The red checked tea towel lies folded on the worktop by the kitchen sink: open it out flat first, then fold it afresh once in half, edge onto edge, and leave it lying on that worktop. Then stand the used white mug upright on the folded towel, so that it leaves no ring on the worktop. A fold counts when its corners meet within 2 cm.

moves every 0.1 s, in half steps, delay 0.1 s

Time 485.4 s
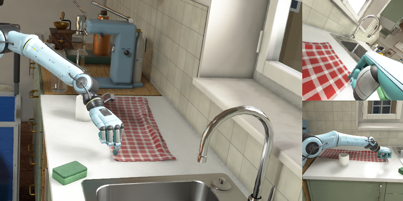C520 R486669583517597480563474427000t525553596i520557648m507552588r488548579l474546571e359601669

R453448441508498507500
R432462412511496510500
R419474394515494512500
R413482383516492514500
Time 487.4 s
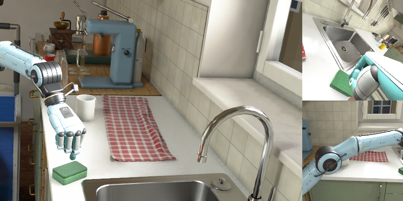C520 R454656543500600500572500430000t525553602i520564650m507551593r488548578l474546571e354614640

Rt494442538i505552497m500563550l501500500
Rt496450516i507536495m502558529
Rt498471500i506519496m502539507
Rt500488498m501517501
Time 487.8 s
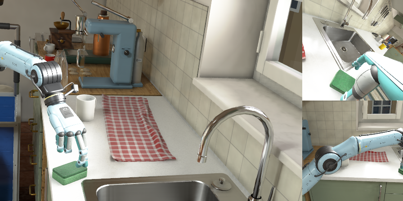C520 R454656543500600500572500430110t518492648i527622649m507617649r488548578l474546571e354614640

Rm500507500
hold
R496504501t500503501i500496501m500499500
R497518501t499507501i500493501m500495500
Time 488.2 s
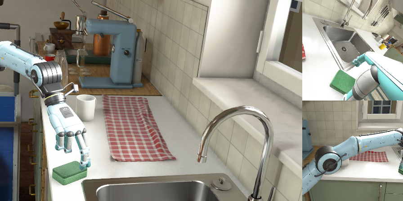C520 R454656543500600500572500430114t518487647i528624649m507624649r488548578l474546571e354614640

R498534499t500510501i500490501m500492500
R498548499t500510500i500490500m500490500
R498554499t500504500i500497500m500490500
R496552501t500504500i500498500m500496500
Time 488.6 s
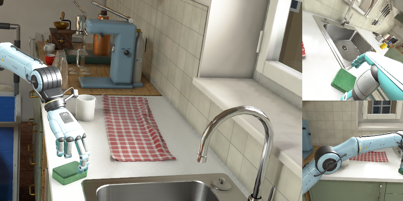C520 R454662543500600500572500430096t518499648i528611650m507614649r488548578l474546571e354614641

R496548501i500501500
R498536499t500512501i500495500m500497500r500500498l501501498
Rt500501500i500500499m500498500r500499500l501501500
R498506499t500502500i500501500m500498500r500500501
